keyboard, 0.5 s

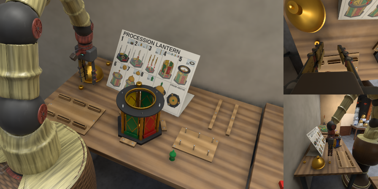R -222 837 1093, 1 100 -1, 87 -1 -50, 46. Base. Camera 929, 3 65 76, 100 -4 0

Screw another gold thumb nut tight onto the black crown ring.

> a43 f33 w24 q16
